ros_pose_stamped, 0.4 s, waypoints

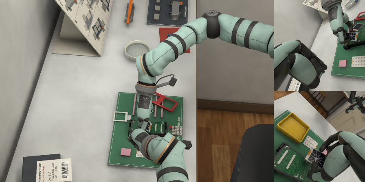R 500 -35 66, 0 -1 -100, 1 100 -1, 18, tips 14 18 91, 14 60 92, 5 37 54. L 490 104 143, 16 -13 -98, -76 62 -21, 0, tips 18 -37 68, 15 -38 104, 5 -37 63. Base. Camera 343 795 1185, 14 -65 -75, -97 -23 1
right_pose: {position: {x: 0.5001, y: -0.0352, z: 0.0661}, orientation: {x: -0.007, y: -1.000, z: 0.004, w: 0.000}}
right_gripper: {position: 0.0180}
right_thumb: {thumb_x: 0.0139, thumb_y: 0.0180, thumb_z: 0.0906}
right_index: {index_x: 0.0144, index_y: 0.0598, index_z: 0.0916}
right_middle: {middle_x: 0.0053, middle_y: 0.0375, middle_z: 0.0544}
left_pose: {position: {x: 0.4903, y: 0.1040, z: 0.1427}, orientation: {x: -0.426, y: 0.899, z: -0.094, w: 0.044}}
left_gripper: {position: 0.0000}
left_thumb: {thumb_x: 0.0176, thumb_y: -0.0366, thumb_z: 0.0676}
left_index: {index_x: 0.0152, index_y: -0.0376, index_z: 0.1037}
left_middle: {middle_x: 0.0050, middle_y: -0.0370, middle_z: 0.0629}
base: {forward: 0.0000, left: 0.0000, turn_left: 0.000}

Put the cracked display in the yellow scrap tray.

right_pose: {position: {x: 0.4383, y: 0.0105, z: 0.0650}, orientation: {x: -0.243, y: -0.970, z: 0.006, w: 0.001}}
right_gripper: {position: 0.0029}
right_thumb: {thumb_x: 0.0139, thumb_y: 0.0206, thumb_z: 0.0892}
right_index: {index_x: 0.0149, index_y: 0.0557, index_z: 0.0904}
right_middle: {middle_x: 0.0053, middle_y: 0.0370, middle_z: 0.0551}
left_pose: {position: {x: 0.4904, y: 0.1041, z: 0.1426}, orientation: {x: -0.426, y: 0.899, z: -0.094, w: 0.045}}
left_thumb: {thumb_x: 0.0176, thumb_y: -0.0370, thumb_z: 0.0676}
left_index: {index_x: 0.0150, index_y: -0.0395, index_z: 0.1040}
left_middle: {middle_x: 0.0050, middle_y: -0.0370, middle_z: 0.0628}
